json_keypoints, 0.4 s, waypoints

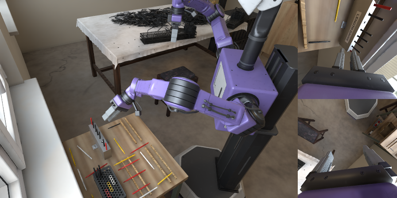R 368 -281 335, 0 0 -100, 0 100 0, 94. L 624 174 97, 63 39 -67, 37 61 70, 22. Camera 358 795 789, 9 -75 -65, -99 -16 4
{"right": {"points": [368.4, -281.6, 455.2, 368.5, -338.5, 335.1, 368.3, -224.5, 335.2]}, "left": {"points": [548.7, 126.3, 177.2, 631.8, 186.4, 111.5, 616.3, 160.9, 81.9]}}

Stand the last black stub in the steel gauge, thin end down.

{"right": {"points": [368.8, -281.1, 455.2, 369.1, -338.0, 335.2, 368.7, -224.0, 335.3]}, "left": {"points": [547.5, 109.5, 180.7, 624.7, 151.1, 96.1, 588.8, 152.4, 74.4]}}
